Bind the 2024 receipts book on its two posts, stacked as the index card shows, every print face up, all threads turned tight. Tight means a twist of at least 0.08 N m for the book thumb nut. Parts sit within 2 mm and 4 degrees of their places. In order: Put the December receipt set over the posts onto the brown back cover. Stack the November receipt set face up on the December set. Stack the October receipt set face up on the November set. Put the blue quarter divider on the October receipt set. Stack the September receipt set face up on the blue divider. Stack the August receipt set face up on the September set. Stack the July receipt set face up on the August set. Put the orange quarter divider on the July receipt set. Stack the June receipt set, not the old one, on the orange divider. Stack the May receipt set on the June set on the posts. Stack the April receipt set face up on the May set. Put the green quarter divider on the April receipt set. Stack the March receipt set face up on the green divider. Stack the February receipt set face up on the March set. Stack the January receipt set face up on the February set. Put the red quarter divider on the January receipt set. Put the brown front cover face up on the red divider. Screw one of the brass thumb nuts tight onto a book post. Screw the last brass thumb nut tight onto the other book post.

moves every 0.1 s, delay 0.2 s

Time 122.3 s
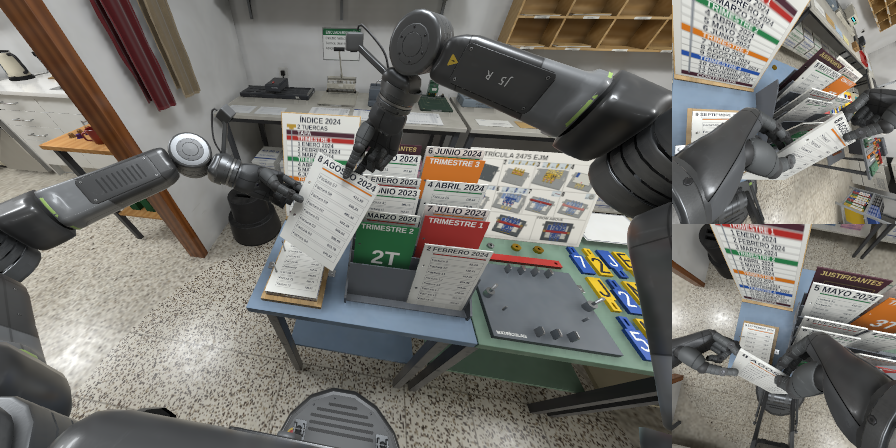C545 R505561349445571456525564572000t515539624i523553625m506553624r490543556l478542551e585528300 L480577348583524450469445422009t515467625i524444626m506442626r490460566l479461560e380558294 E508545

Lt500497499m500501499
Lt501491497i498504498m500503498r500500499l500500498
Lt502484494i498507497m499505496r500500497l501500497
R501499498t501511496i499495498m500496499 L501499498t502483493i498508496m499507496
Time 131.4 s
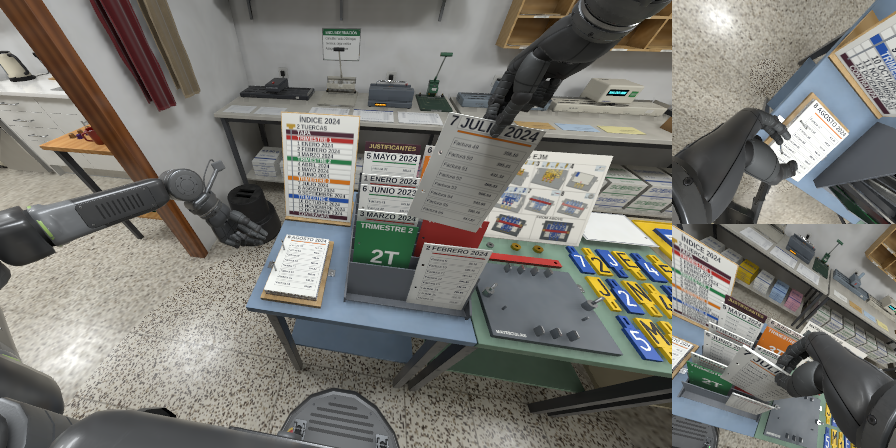C545 R561537343483598489524515596000t515541624i524555625m506554625r490542556l478541551e614517272 L447614355586548484541414469033t515477624i523429625m506429625r490460566l478461559e376557288 E508545

R451521505488505510500e474502527 L519467498512514490500
R452521505488505510500e473502525 L519468498511514491500
R452521505489505510500e473507525 L520468498511514491500
R453522505489505510500e473511525 L520468498511514491500
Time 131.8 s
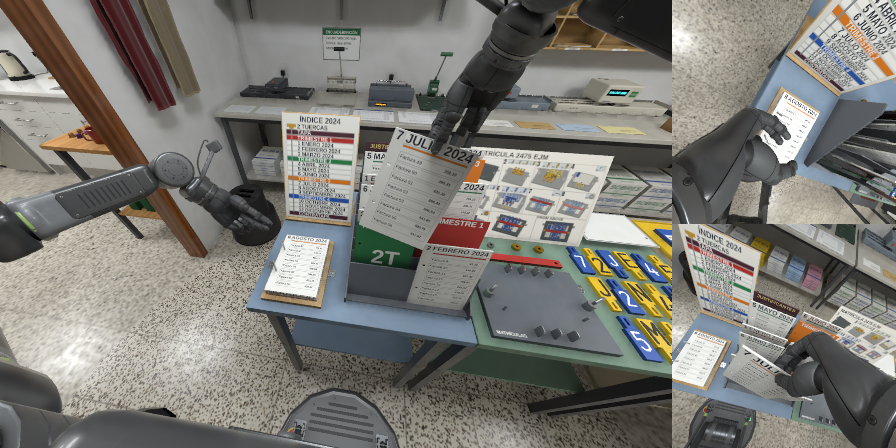C545 R540546345469591474527535590000t515541624i524555625m506554625r490542556l478541551e605518283 L454601355588539473521417448033t515477624i523429625m506429625r490460566l478461559e375555287 E508545

R453521505489504510500 L520468498512514490500
R454520505489504510500 L520467498512514490500
R460518504490504508500 L519469498511514490500
R469514502492503507500 L519469498511513491500
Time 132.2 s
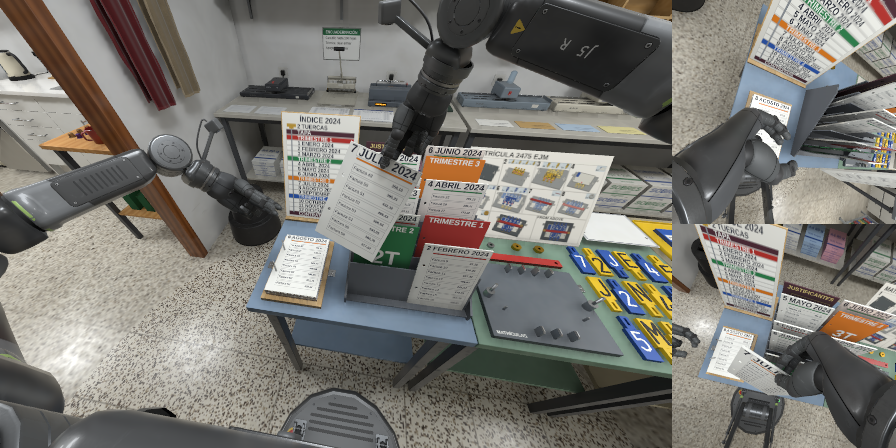C545 R520555347455581462527552581000t515541624i524555625m506554624r490542556l478541551e593521293 L462588354586533461499426433033t515477624i523429625m506429625r490460566l478461559e377555289 E508545

R481508501495502505500t502520491r500501500 L517473498510512492500
R492503499 L515477498508509494500
L510485497505506496500
L505492498
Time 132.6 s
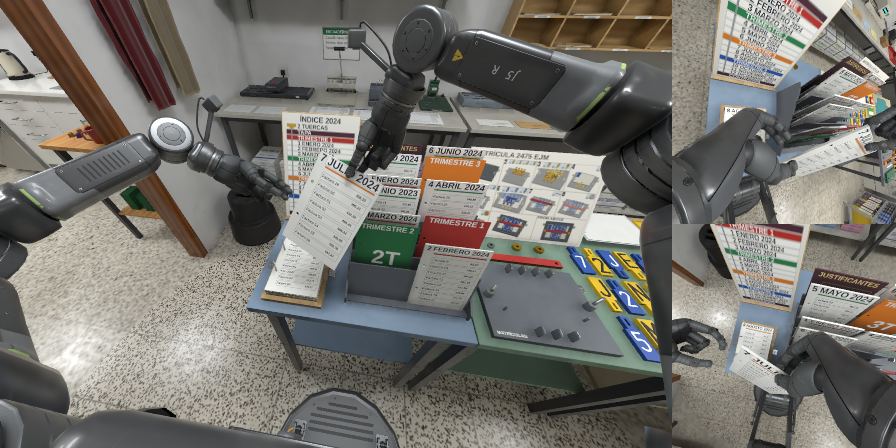C545 R506561348446571455525564573000t515541624i524555625m506554624r490543556l478541551e585526299 L469576353582530451477438425033t515477624i523429625m506429625r490460566l478461559e380555293 E508545

hold
L501499499500500499500
hold
hold
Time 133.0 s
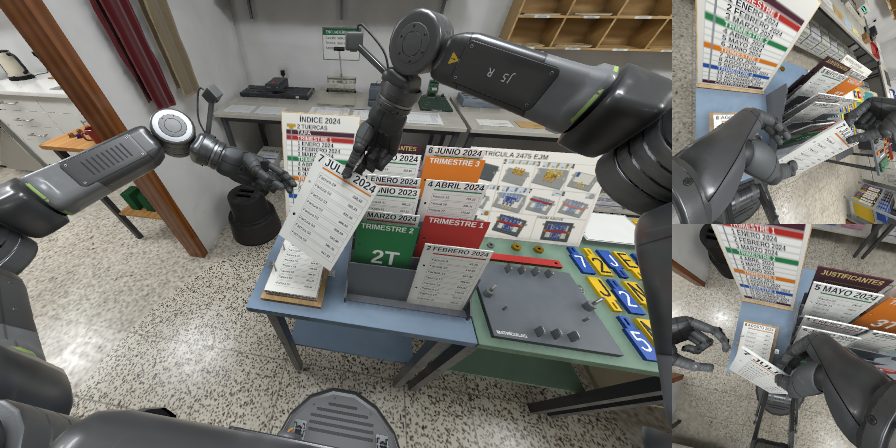C545 R505561348445571455525564573000t515540624i524554625m506554624r490543556l478541551e584526300 L471572353580529447471442424033t515477624i523429625m506429625r490460566l478461559e381555294 E508545

hold
hold
R502498499
L502499498
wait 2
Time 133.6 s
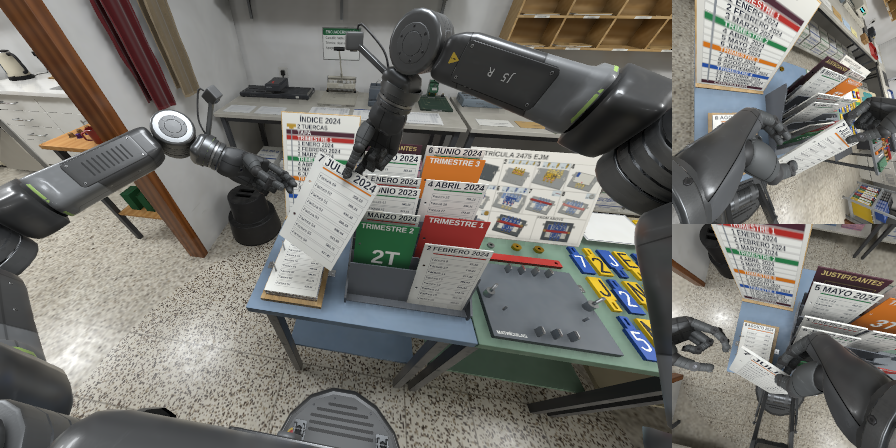C545 R505561349446571456525564573000t515540624i524554625m506554624r490543556l478541551e585526299 L471572353580528447470442424033t515477624i523429625m506429625r490460566l478461559e381556294 E508545

hold
L508503496500500498500t500496500i500505500m500504500
L515507494500500496500
L519509492500500495500t500496500i500505500m500504500
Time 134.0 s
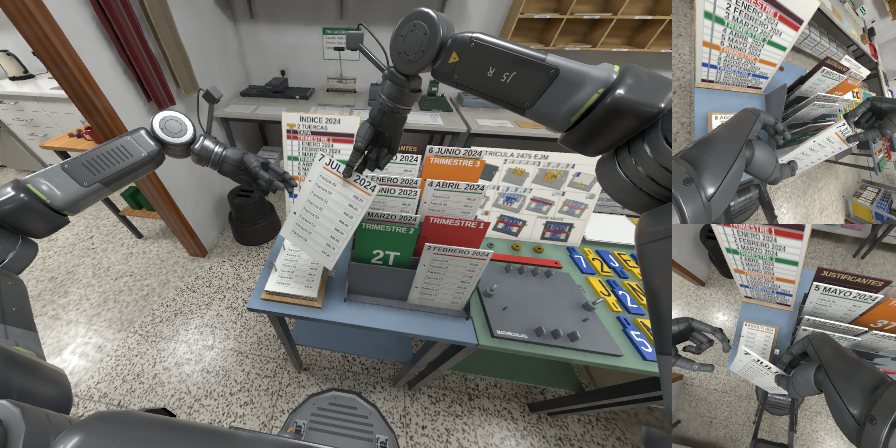C545 R505561349446571456525564573000t515540624i524554625m506554624r490543556l478541551e585526299 L471572353580528447470442424033t515477624i523429625m506429625r490460566l478461559e381556294 E508545

L518507492500500496500t500496500i500505500m500504500e501503501
L515505492t500496500i500505500m500504500
L511502493t500496500i500505500m500504500
L507501495t500496500i500505500m500504500
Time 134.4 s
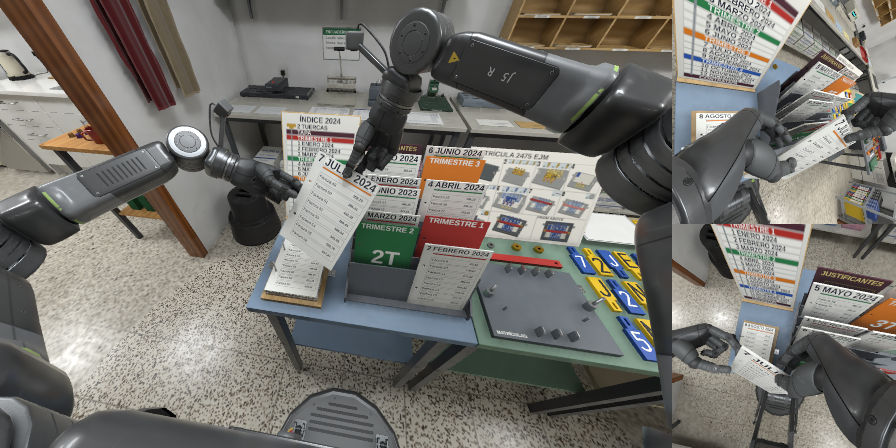C545 R505561349446571455525564573000t515540624i524554625m506554624r490543556l478541551e585526299 L478576350582523447467444424021t515472624i524436625m506435625r490460566l478461560e381558295 E508545

R501499498 L504500496t500496500i500505500m500504500
Lt500496500i500505500m500504500
Lt500496500i500506500m500504500
Lt500496500i500506500m500504500
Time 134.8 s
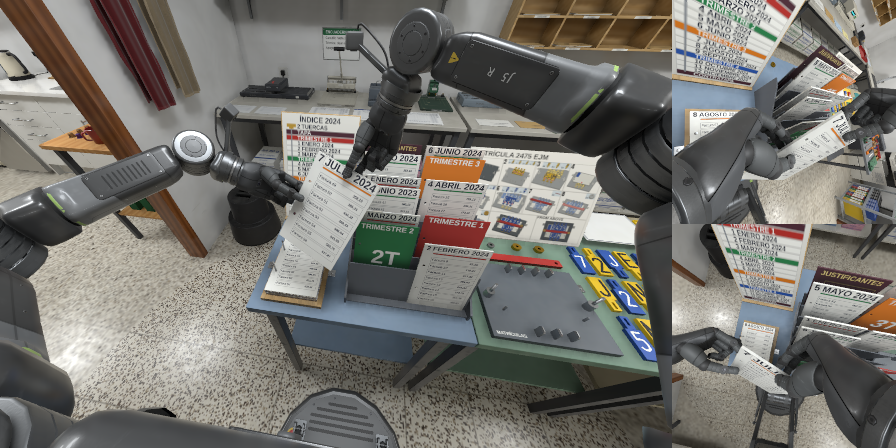C545 R505561349446571455524564573000t515540624i524554625m506554624r490543556l478541551e585526299 L481577349582523447467444424011t515467624i524443626m506440625r490460566l478461559e382558295 E508545

L501499499t500496500m500504500
Lt500496500i500502499m500504500
Rt500510496i499495498m500496498 Lt500501500m500504500
R500500498t501500500i500500501m500499500 L500500498t500497499i499504499m501500500
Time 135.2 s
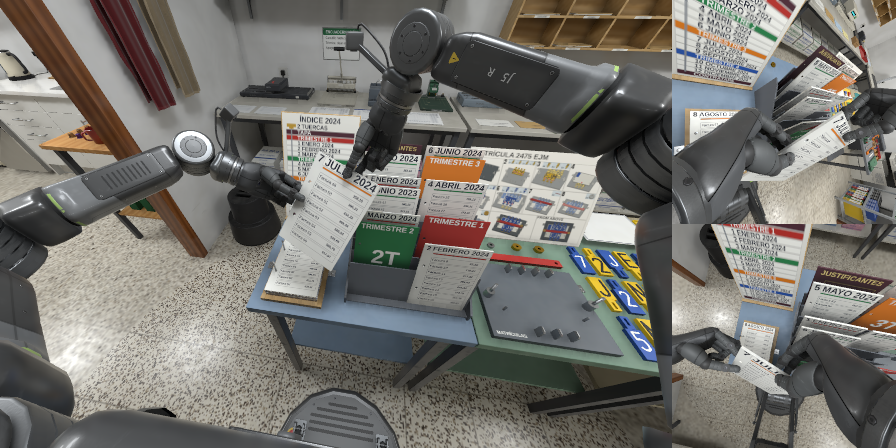C545 R505561349446571455524564573000t515540624i524554625m506554624r490543556l478541551e585526299 L481577349582523447467444424003t515464625i524447626m506445625r490460566l478461560e381558295 E508545

Rt500499500i500501500m500501500 L499501497t500490497i498507498m500502498r500500499l501499499
R500500498t500499500i500502500m500502500 L498502496t501483494i498509497m500505497r500500497l501500497
R502498499t500499499i500503499m500502499 L497503495t502482493i498510496m499507496l501499497
R505494501t500499499i500504500m500502499 L496505494r500500497
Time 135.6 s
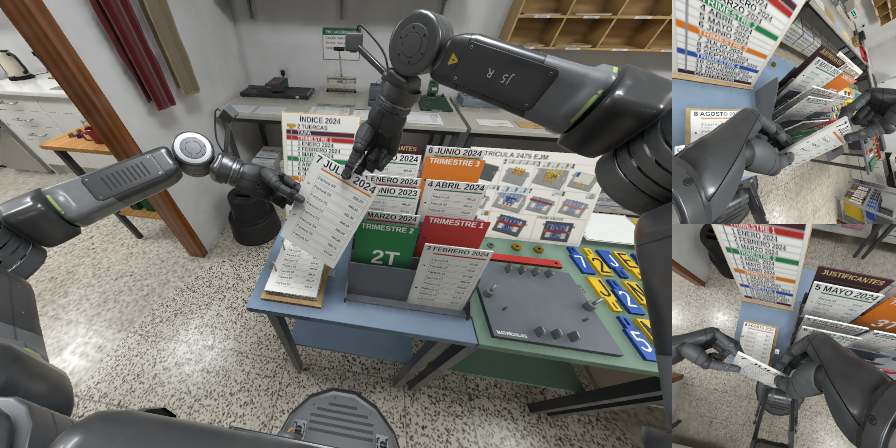C545 R505561348445571455524564573002t515538625i524555626m506555625r490543556l478541551e585526299 L480577348582523447467444424001t515463625i524448626m506446625r490460566l478461559e381558295 E508545

R511489505501500499500t500495499i500504500m500505500r500498503l500499503 L493510493499500500500i497510496r500500497l501500498
R517485509503500498500t500495500i500504500m500504501r500497504 L489516491497499500500l500500498
R525486513506499496500i500502500r500498507l501498506 L486520493493497500500r500500497l500500498
R533491515510497493500t500499501l501499504 L487522498488495501500
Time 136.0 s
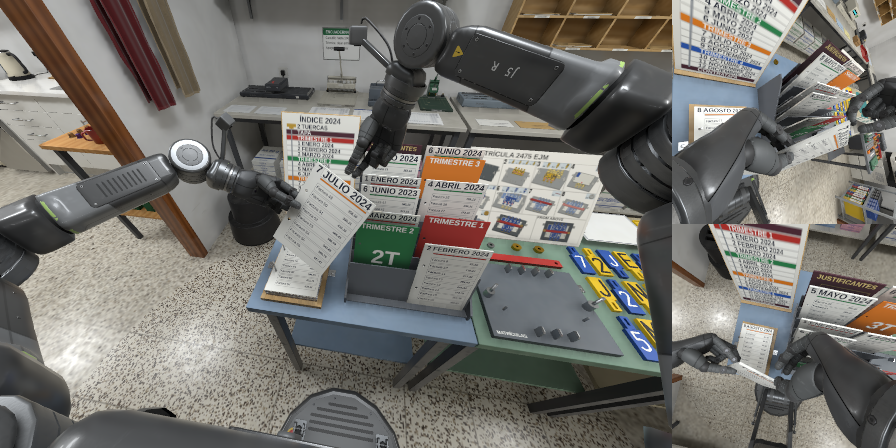C545 R508559350446572456525563573010t515534624i524559625m506560624r490542558l478541552e585526299 L478581346582523447467443424000t515462624i525449626m506447624r490460561l479460556e380559293 E508545

R539496516514496491500r500500504l500500502 L488522503485493501500m500506498r500499497l500499498
R541498516516496490500r500500502l500500502 L490522505483492501500
R542498515516496489500r500500502 L490523504483492501500
R541498515516496488500r500500502l501499502e517493487 L489523504483492501500t503483494r500499498l500499498
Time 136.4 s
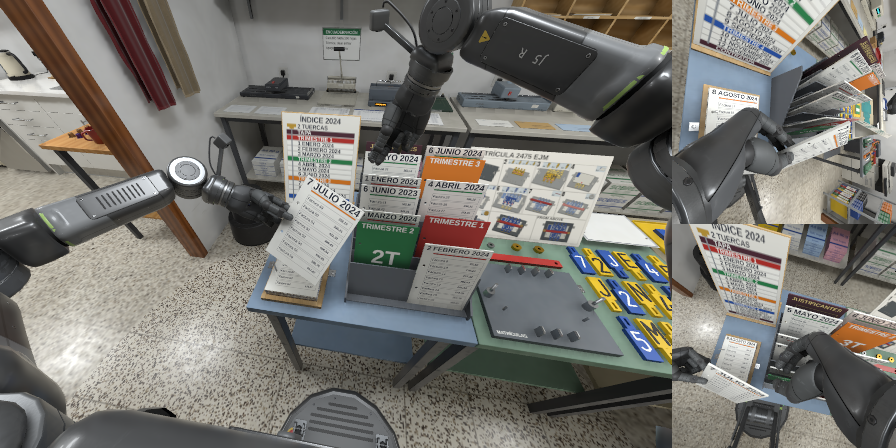C545 R519556356454581464527552581014t515532624i524561625m506561625r490540564l478539557e589523297 L473589346585516450472433431000t515462624i525449626m506447624r490459559l479460554e378561290 E508545

R540498515516496489500 L488522504482493501500
R540498515516496489500l500500501 L488522504482493501500e502502502
R541498516516497489500 L489522504483492502500r499499499
R541499516515497489500 L489522504484492502500
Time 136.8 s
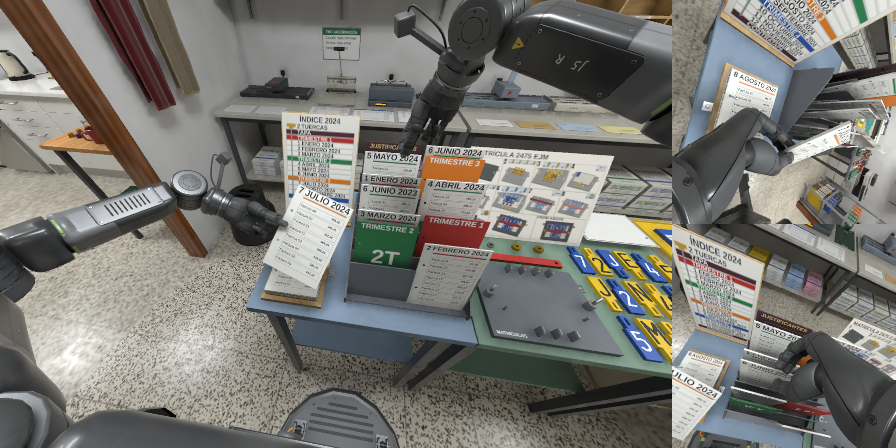C545 R538556365471594484528525593014t515532625i524561625m506561625r490540566l479539559e596521291 L467599349591504458481416450000t515462624i525449626m506447625r490458556l478458551e378563289 E508545

R541500515515496489500 L489523503483492501500
R541499515516496489500 L488522503482492501500
R541499515516496489500 L488522503482493501500
R541499515516496489500 L489522504483493501500
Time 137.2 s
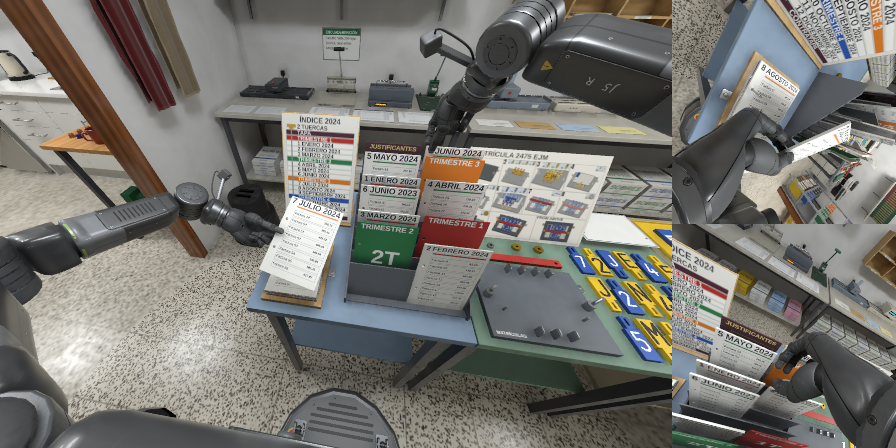C545 R553557372484599501526504597014t515532625i524561625m506561625r490540566l478539559e604522286 L463608351594498467486407467000t515462624i525449626m506447625r490457556l478458551e378565290 E508545

R539504514516496490500 L490523504483493501500
R536510513514496490500 L490524504484493502500t504482493
R528517510511497493500 L492526502488494501500
R516522506506499496500 L495526501493496501500
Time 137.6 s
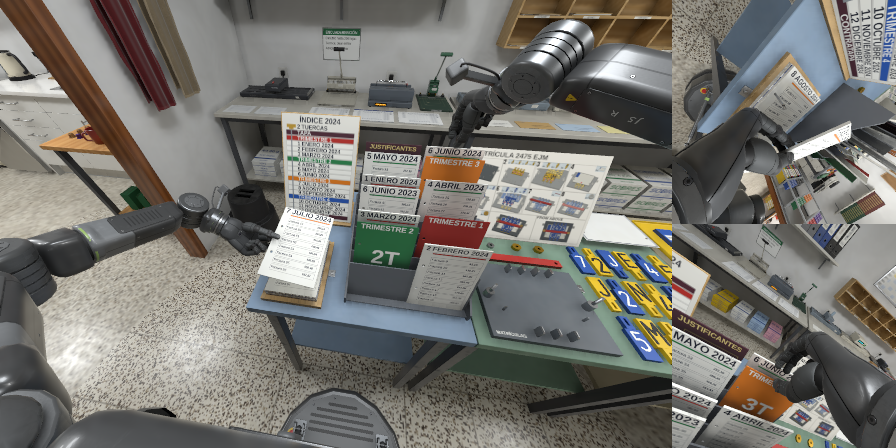C545 R570557379499597522519478596014t515532625i524561625m506561625r490540566l478539559e612526281 L458617354597493478490401490000t515462624i525449626m506447625r490457556l478458551e380568292 E508545

R506520501503500499500 L498520499
R501509499 L500509499499500500500
hold
hold
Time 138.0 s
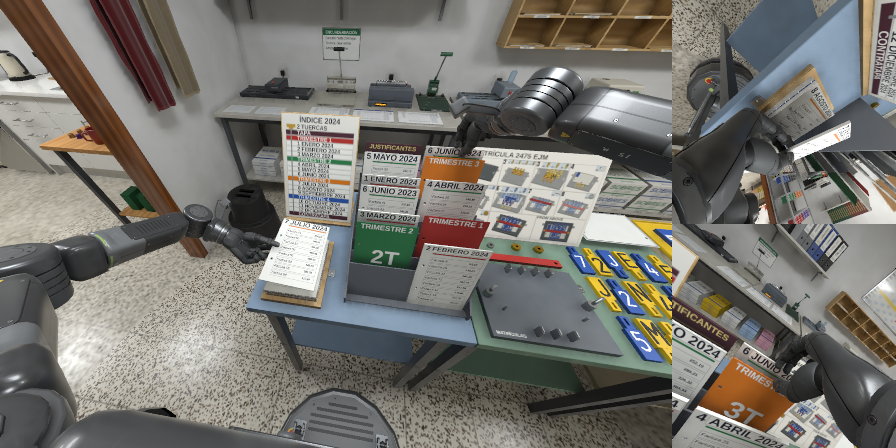C545 R577566383505595532515467593014t515532625i524561625m506561625r490540566l478539559e616532278 L456628355598492485492400501000t515462624i525449626m506447625r490457556l478458551e383573294 E508545

R501499498
hold
hold
L500498500
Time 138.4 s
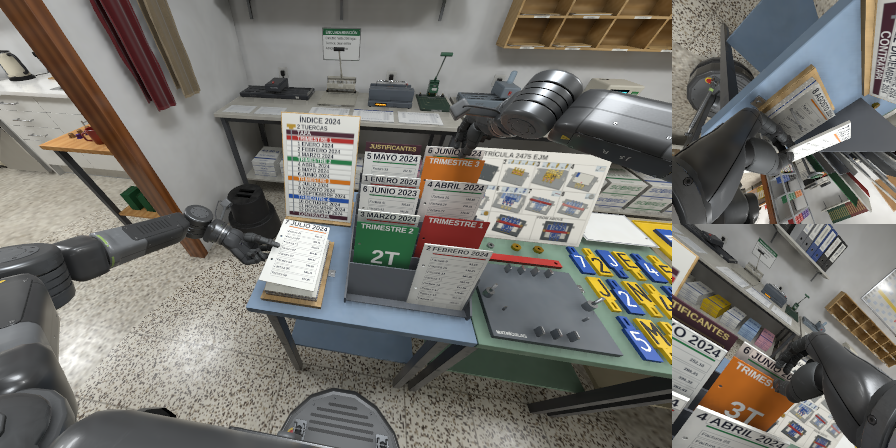C545 R577566383505594533515467593014t515532625i524561625m506561625r490540566l478539559e617532278 L456628355598492484492400502000t515462624i525449626m506447625r490457556l478458551e383573294 E508545

R500499499
hold
R500499499
hold
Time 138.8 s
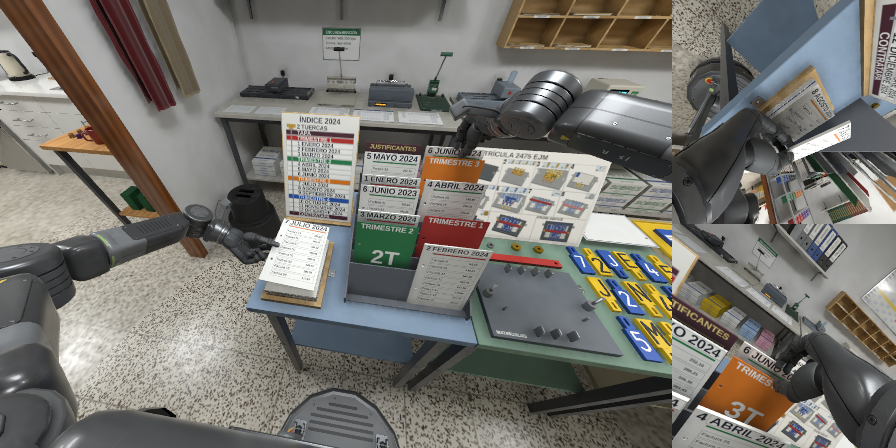C545 R577566383505594532515467593014t515532625i524561625m506561625r490540566l478539559e616532278 L456628355598492484492400501000t515462624i525449626m506447625r490457556l478458551e383573294 E508545

hold
R500505500498500500500 L500501499497499500500
R500510501496499500500 L499503498494498500500
R500512501495499500500 L499505498492497500500e503507502
R501510500 L500504499493498500500e503508500
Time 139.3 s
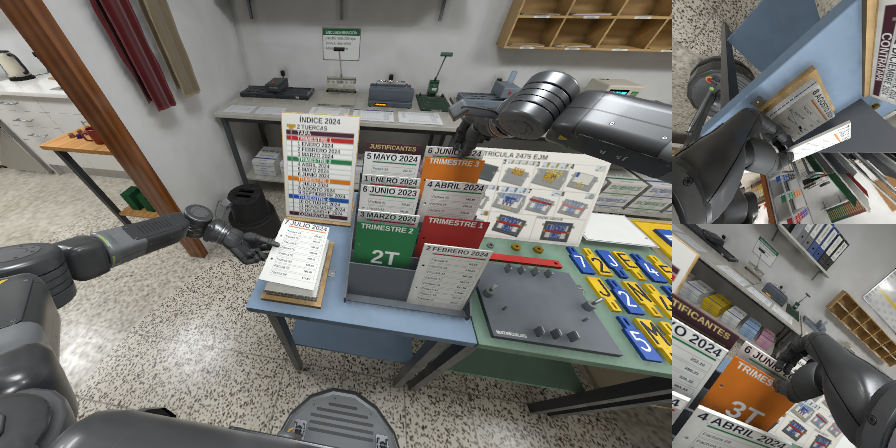C545 R577567383505595531515469594014t515532625i524561625m506561625r490540566l478539559e616532279 L456628355599491485492400504000t515462624i525449626m506447625r490457556l478458551e383573294 E508545

R500508498498500500500 L500505499495499500500e503508499
R501507497 L500505499e503507500
R500506497 L500506498t505482494i496510496
R500506497m501501501 L501505498
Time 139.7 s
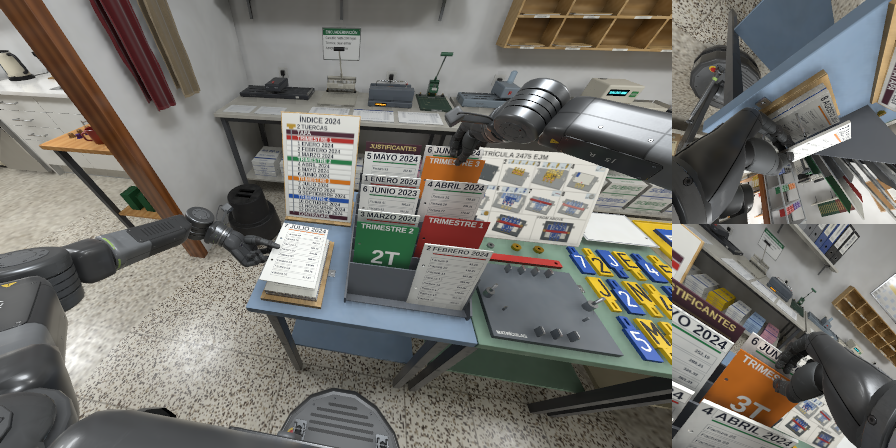C545 R577571383504596527514473595014t515532625i524561625m506561625r490540566l478539559e615533280 L455630355599490488492401512000t515462624i525449626m506447625r490457556l478458551e384576294 E508545

R500503497 L501503499
hold
R501499499 L500499499
hold
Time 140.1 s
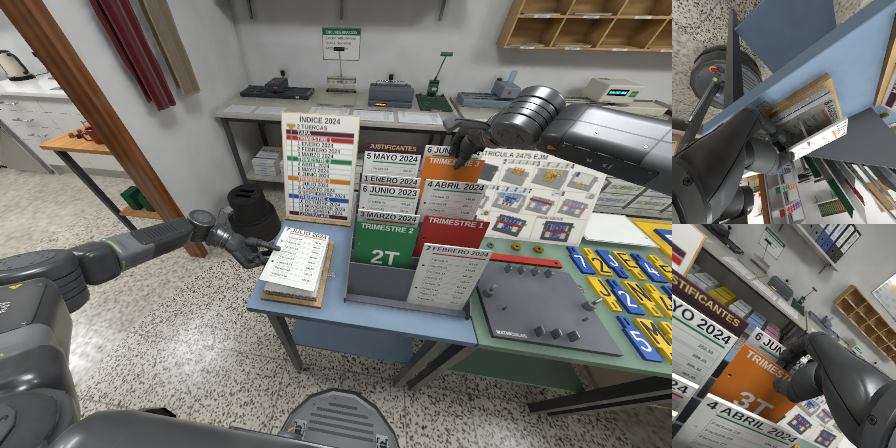C545 R577574383504596527514473595014t515532625i524561625m507562626r490540566l478539559e616534280 L455633355599490488492401512000t516462625i523448626m506447625r490457556l478458551e385577294 E508545

Rm499500500
hold
hold
R500498499
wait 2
R500499498493500502500t500506500i500497501m500495500 L500501499501500505500
R501499498485500503500e487489510 L500504499502500510500
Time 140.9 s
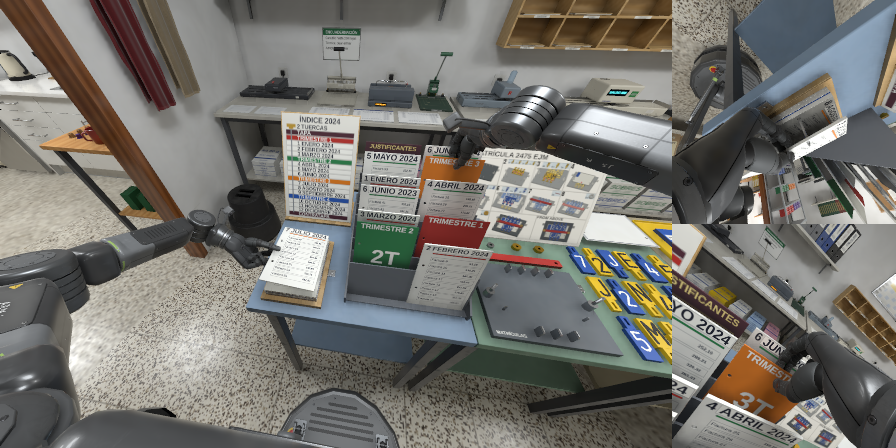C545 R577573383504596527514473595014t515532625i524561625m506561626r490540566l478539559e616534280 L455633355599490489492401512000t516462625i523448626m506448625r490457556l478458551e385577294 E508545

R500498498481500503500t500506500i500495500m500494500 L500506499502500515500t503482493
R500498497481500502500t500506500i500493500m500494500 L501506499503500517500
R500499497484500502500t500505500i500494500m500494500 L501503499503500519500
R501498497488501502500t500502499i500497499m500499499 L501501499503500520500
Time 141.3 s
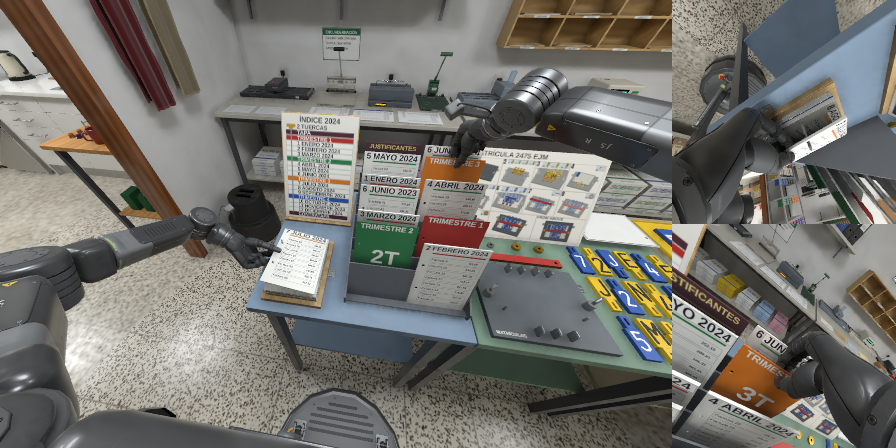C545 R577574382501599510515490598004t515538625i524558626m506557626r490540566l478539559e611531283 L455635355599503488504401511000t516462625i523449626m506448625r490457556l478458551e384575295 E508545

R501498497490501501500t501510496i499497498m500496497r500500499l501500499 L501500499503500521500
R501498497491500501500t502518492i498494496m500493495r500500497l501500497 L502500499503500520500
Rt503522491i497491496m499490495 L502501498503500519500
Rr500500497l501500497 L502501498502500518500
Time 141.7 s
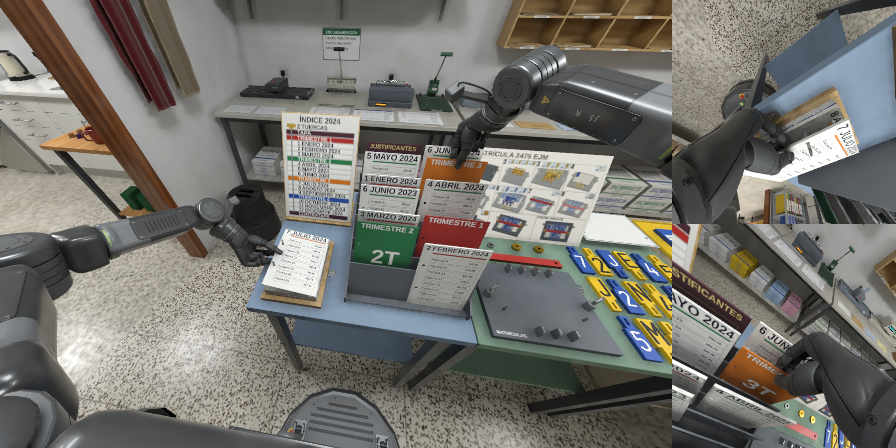C545 R577573380499600491516509598000t515540625i524554625m506554625r490540566l478539559e606530288 L455637355595530489530405506000t515462624i523449626m506448625r490457556l478458551e384568296 E508545

R500499499500500500500m499490495r500500497l501501498 L501501498502500516500
Rl501501498 L501501498501500512500
Rr500500497l500500498 L501501498501500507500e504493505
hold
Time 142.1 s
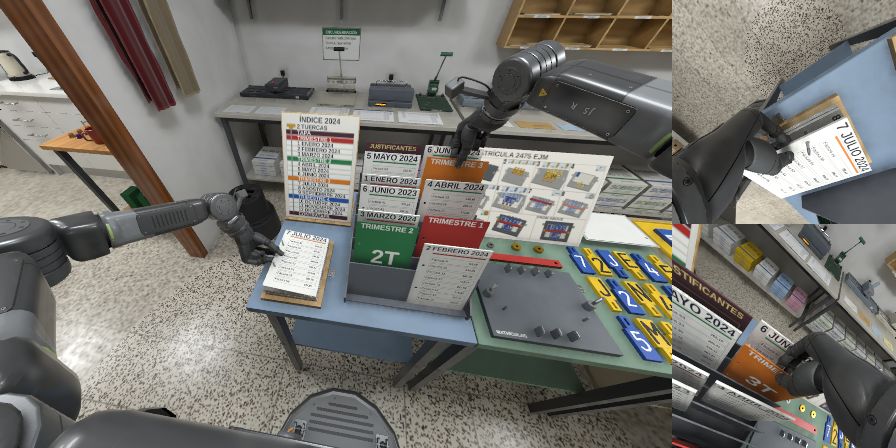C545 R577573380498599486515514598000t515542624i523554625m505553625r490540562l479539555e604530290 L455638355585552491552415503000t515462624i523448626m506447625r490457556l478458551e385564299 E508545

Rr500501497l500500498
R501499498
hold
R501490499t502519492r500501498l500501499 Lt502491497i499506498m500503498
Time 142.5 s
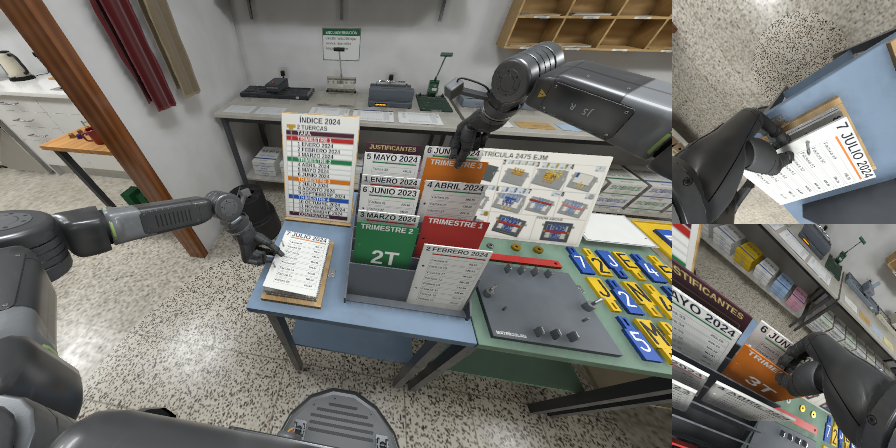C545 R576574380498599486515514598000t515542624i523554625m506553625r490540559l479540553e604530290 L455638355582557492557418502000t516462624i524448626m506447625r490457556l478458551e386562300 E508545

R500477499502500500500 Lt499500500i500501500m500500499
R499462499503500500500 L500500498t500501500i500499500m500499500
R500451498504500499500r499501499l500501499 L499500498t500501500i499499500m500498500
R500446497505500499500 L499499498t500501499i500496500m500497500
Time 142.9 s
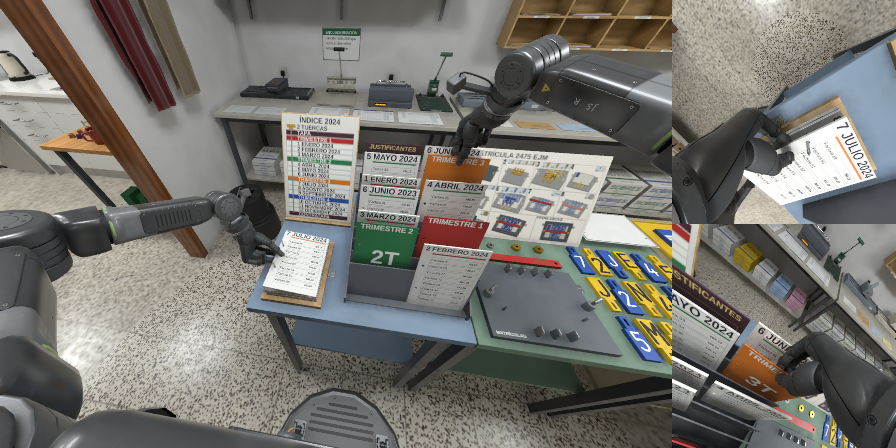C545 R577570380498599487515513598000t515542624i523554625m506553625r490542557l479541552e604529289 L455638355582557492557418502002t515463624i524447627m507447625r490457556l478458551e386562300 E508545

R500445495507500499500 L498498499t501501499i500496500m500496500
R500447492508500499500 L496497499t501507499i501488498m500489500r500500503l500501503
R499447490509500499500 L494496500t500514500i501481497m500483500r500501503
R499448489509500499500 L492495500t500512500i500479495m499484500r500502507l501502506
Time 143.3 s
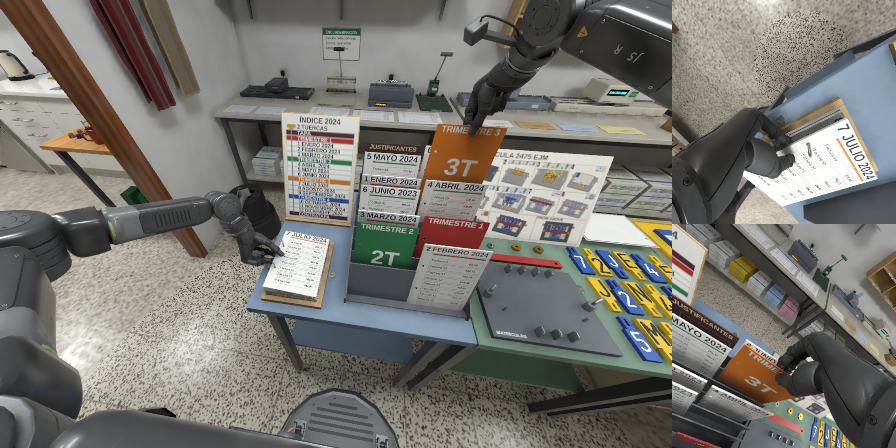C545 R576550379499600494515506599000t515542624i523554625m506553625r490542556l478542551e602521287 L455638355582557491557418502007t515467624i523446627m506444625r490457556l478458551e386562299 E508545

R499449489509500499500 L489495500t499505500i500486498m499487500r500501504
R501457487505502501500 L485490501i500497501m500496500r500500504l500500503
R503470484497504506500 L482483501501501499500i500504502m500502500r500500502l500500502
R497489482490505510500 L484473501504504497500m501504501r500500502
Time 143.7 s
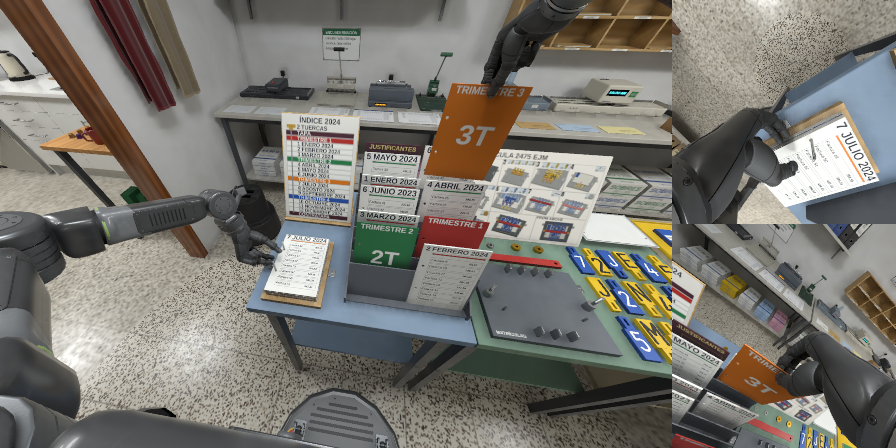C545 R576529376501600507515493599000t515542624i523554625m506553625r489542556l478542551e602513282 L451637355582557491557418502038t515479624i524425623m506426625r490459562l478461557e384561298 E508545

R482506482487505511500 L492466500507508495500i500503501r500500502
R467518483486505510500 L499461500510512493500m500502500l501500501
R458524484487505510500e491502508 L503460500511513492500
R454526486489505509500e491503508 L505461499511513491500r500501501
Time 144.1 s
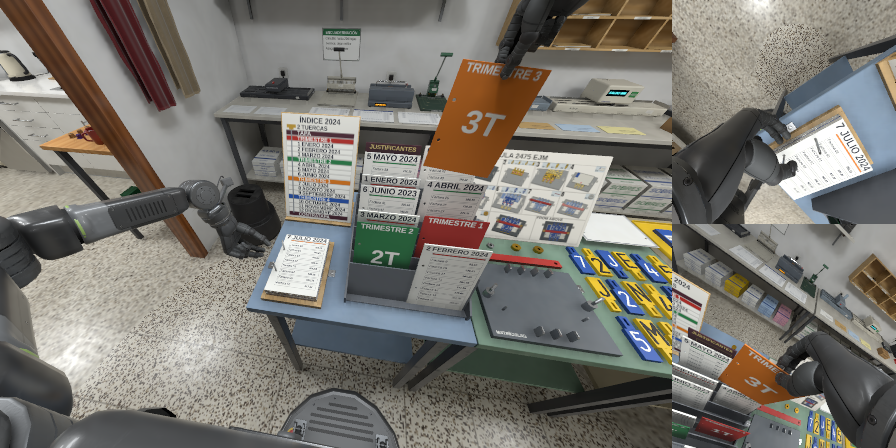C545 R573523370490599498521504598000t515542624i523554625m506553625r489542556l478542551e599510282 L445627356583555490554416495034t515478624i524428625m507428626r490459564l478461558e380559293 E508545

R453527485489504509500e492505509 L509463498511513491500
R453528485489504509500 L513466498511513491500
R454528485489504509500 L516469498511513491500
R453528485489504509500 L518471498511513491500
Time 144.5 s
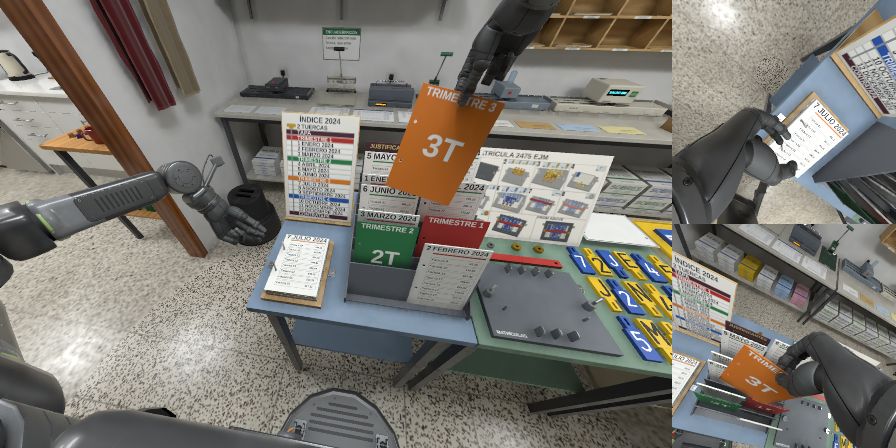C545 R554533364477596482526524594000t515542624i523554625m506553625r489542556l478542551e596511285 L447612356587547482541413473034t515478624i524429626m506429625r490460566l479461559e377556289 E508545

R454527485489504509500 L518472497511513491500
R453527485489505509500 L518472496511513491500e501496502
R453528485489505509500 L518471497511513491500
R454528485489504509500 L518471497511512491500
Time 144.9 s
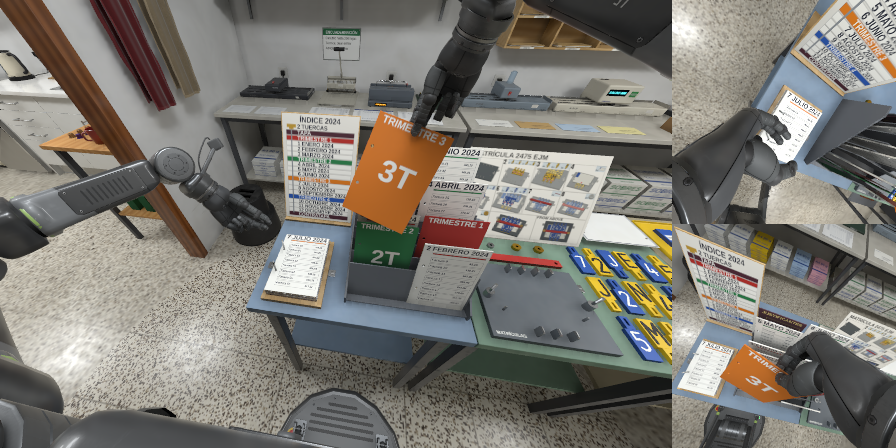C545 R534545357464588470527541587000t515542624i523554625m506553625r489542556l478542551e592515290 L454600355588539473524415453034t515478624i524429626m506429625r490460566l479461559e376556288 E508545

R456527485490504509500 L518471497511512491500
R461523487491504508500e487511511 L518471497511513491500
R469518489493503507500 L518471497511513491500
R480512492495502505500 L518472497511513492500
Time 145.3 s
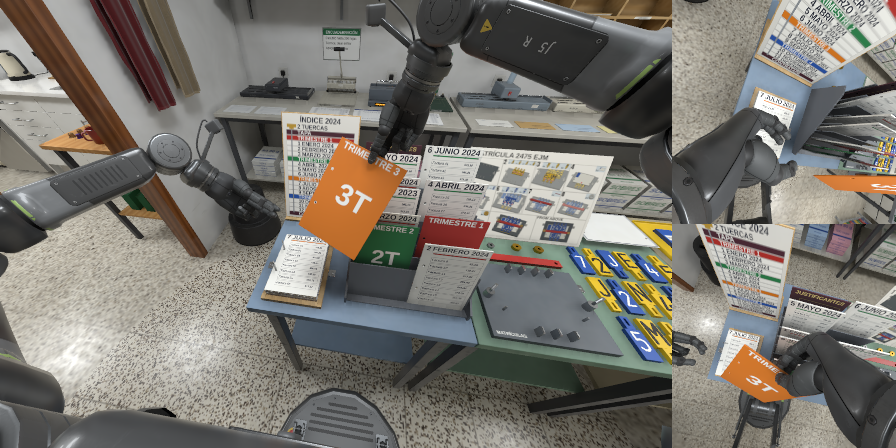C545 R515556351452578460527557578000t515542624i523554625m506553625r489542556l478542551e587521296 L461588354587533463504421438034t515478624i524429626m506429625r490460566l479461559e377555289 E508545

R492505496 L518473497510512492500
L517476497509510493500
L513481497507508494500
L508487498505505496500
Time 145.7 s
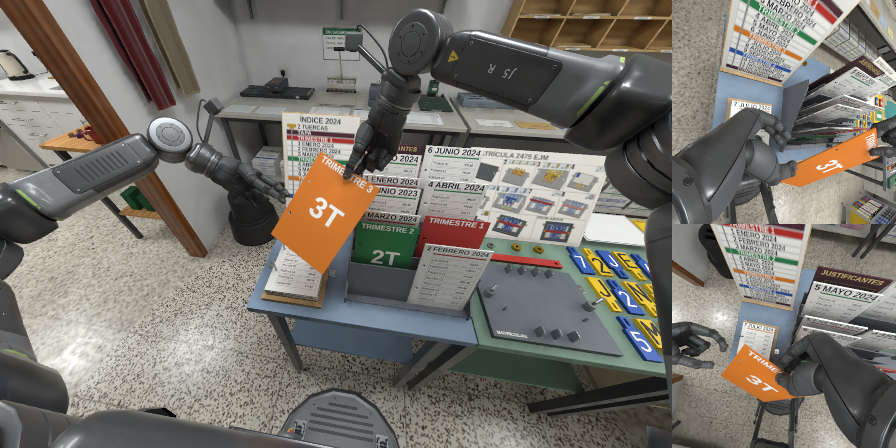C545 R505561348445571456525564572000t515542624i523554625m506553625r489542556l478542551e584524299 L468577352582530452483432428034t515478624i524429626m506429625r490460566l479461559e379555292 E508545

hold
hold
hold
hold
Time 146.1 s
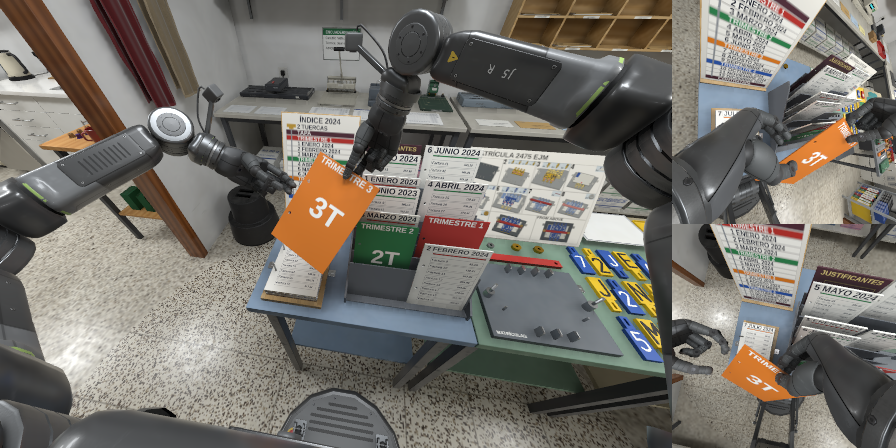C545 R505561349445571456525564572000t515542624i523554625m506553625r489542556l478542551e584524299 L471572352580529448473439425034t515478624i524429626m506429625r490460566l479461559e380555294 E508545

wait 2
Rt501519492i499491496 L502498498
R502499498 L502499498
hold
L501499498
hold
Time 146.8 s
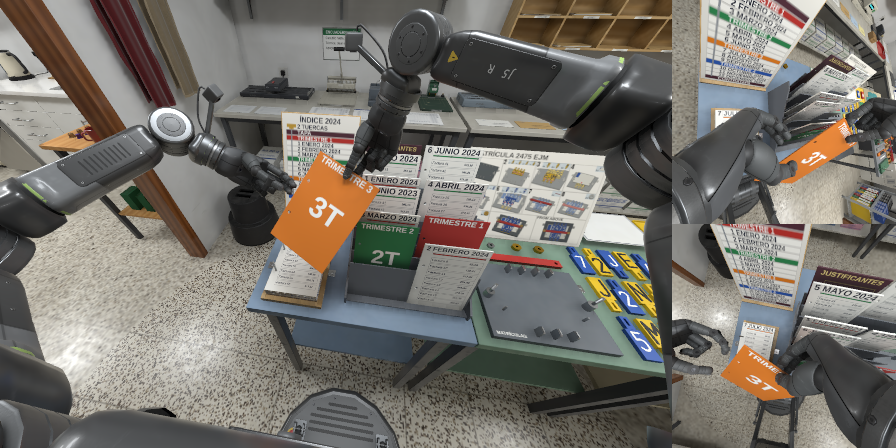C545 R505561349445571456525564572000t514542624i524554625m506553625r489542556l478542551e584524299 L471572352580529448473439425034t515478624i524429626m506429625r490460566l479461559e381555294 E508545

hold
L508501496498501501500t500498500i500504500m500503500
L514503494496502501500t500496500i500506500m500505500
L517504492496502501500i500506500m500505500e507497509
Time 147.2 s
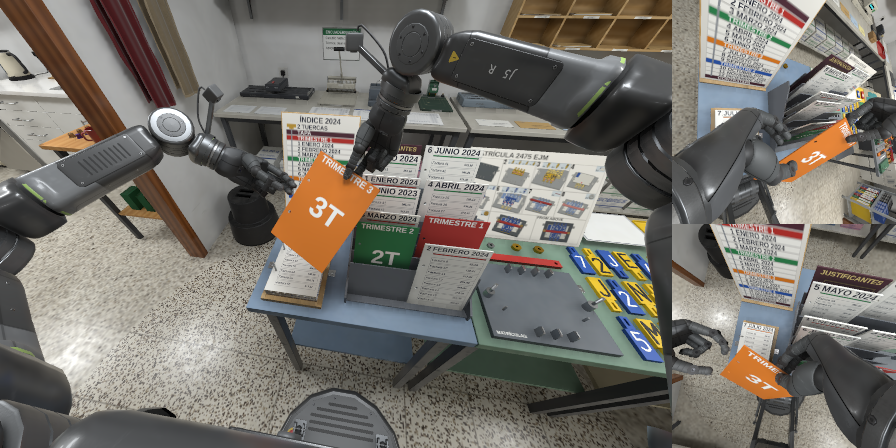C545 R505561348445571456525564572000t514542624i524554625m506553625r489542556l478542551e585524299 L471572352580529448473439425033t515478624i524429626m506429625r490460566l479461559e380555294 E508545

Ri498492497 L515503492497501501500t500496500i500506500m500505500
L513502492i500506500m500505500
L510501493t500497501i500506500m500505500
L507501494t500497501i500506500m500505500
